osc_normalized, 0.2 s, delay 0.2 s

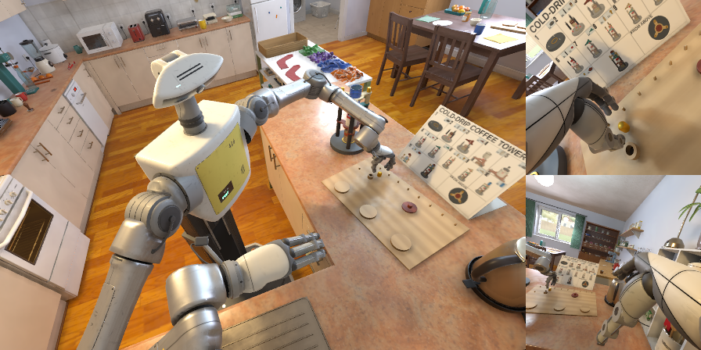R 410 -167 417, 18 61 -77, 74 43 52, 104, tips 9 -10 133, 25 112 135, 7 113 135, -11 113 131. L 553 547 56, 0 0 -100, -75 -66 0, 47, tips 14 -20 134, 26 -82 135, 7 -82 135, -11 -44 71. Base. Camera 529 -396 927, -40 58 -71, 88 45 -13

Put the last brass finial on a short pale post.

[0.000, 0.000, 0.000, 0.000, 0.000, 0.000, -1.00, 0.000, 0.000, 0.000, 0.000, 0.000, 0.000, 0.000, 0.000, 0.000, 0.000, 0.000, 0.000, -0.001, -0.007, -0.074, 0.000, 0.000, 0.000, 0.55, 0.009, -0.040, 0.000, 0.000, 0.049, 0.000, 0.000, 0.048, 0.000, 0.000, 0.000, 0.000, 0.000, 0.000, 0.000]
